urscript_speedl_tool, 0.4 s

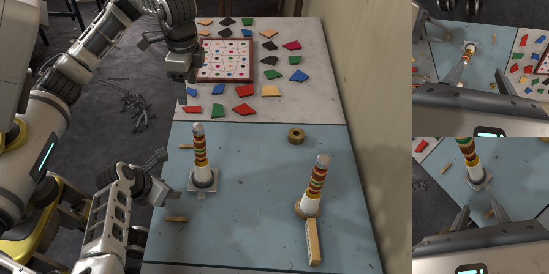R -134 733 498, 37 82 44, 77 0 -64, 50. L -73 543 654, 0 100 0, 23 0 97, 70. Base. Camera 848, -4 74 67, 100 5 0

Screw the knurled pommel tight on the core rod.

halt
